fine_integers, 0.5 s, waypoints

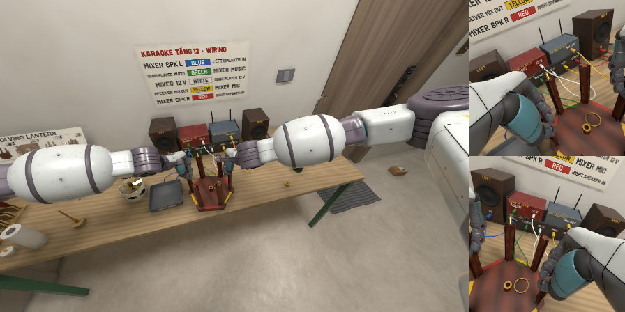R 591 33 177, -2 25 -97, 100 8 0, 3, tips 26 45 153, 30 59 152, 6 78 155. L 577 211 172, 1 -25 -97, -100 -8 1, 7, tips 24 -42 153, 30 -60 152, 5 -78 154. Base. Head 0 45. Camera 123 0 741, 71 0 -71, 0 -100 0
59123,3318,17719,-19976,-21573,-2531,338,2571,4461,15264,3034,5883,15217,557,7794,15515,57712,21071,17213,21680,-20040,2663,651,2425,-4188,15255,2971,-5981,15168,487,-7777,15438,0,0,0,-14,7844

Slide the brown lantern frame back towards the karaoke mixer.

62335,717,17824,-19967,-21550,-2493,0,2443,6857,14349,2927,4744,14695,675,6495,15009,61154,19255,17484,21688,-20022,2686,0,2028,-6471,14360,2887,-5395,14922,685,-6578,14938,-11,-1,0,-25,7844
